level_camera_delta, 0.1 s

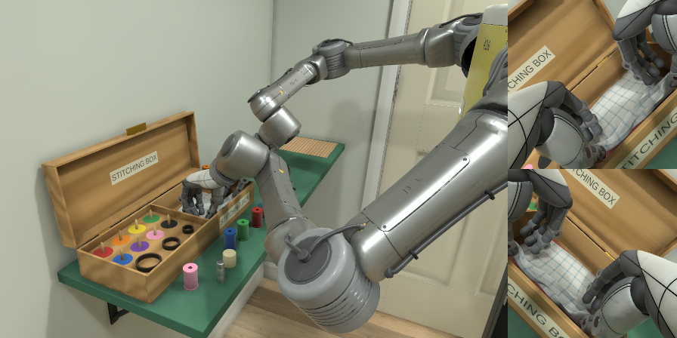R -53 455 910, -11 99 3, -97 -11 23, 14, tips 16 35 134, 25 66 135, 7 65 135, -11 66 131. L -109 454 788, -9 99 7, 79 11 -60, 14, tips 16 -35 134, 25 -66 135, 7 -66 135, -11 -67 131. Base. Camera 498, 1 39 92, 100 -3 0

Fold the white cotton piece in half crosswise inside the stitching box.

R500497501499500499504t500498500i500502500m500501500r500501500 L500497501500500500503t500502500i500498500m500498500r500498500 B500500500
